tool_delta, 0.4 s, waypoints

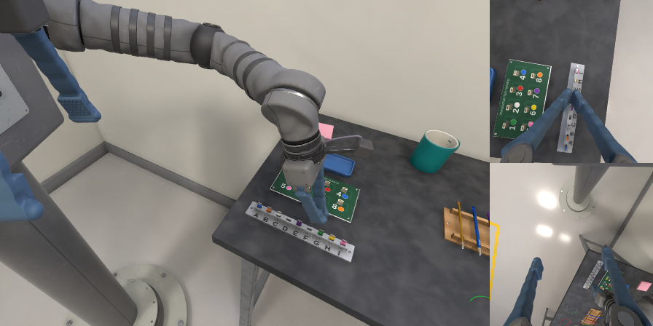R -184 174 192, 0 100 0, -6 0 100, 124. L 162 433 302, 33 93 -17, -47 0 -88, 0. Camera 1364, 2 69 72, 100 -3 0

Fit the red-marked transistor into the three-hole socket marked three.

R500500500 L504397488500500500500
